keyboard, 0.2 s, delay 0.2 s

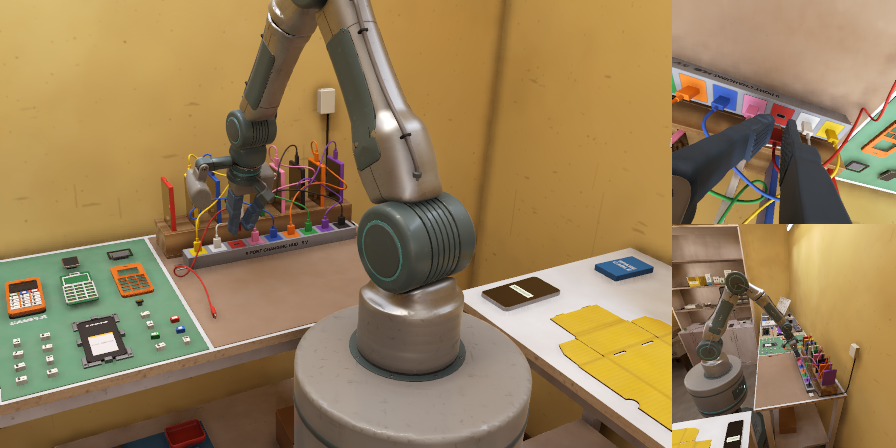R -199 545 1262, -19 94 27, -86 -3 -51, 14. Base. Camera 622, 1 39 92, 100 -3 0

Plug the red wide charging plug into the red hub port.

> a1 f9 j1 x14
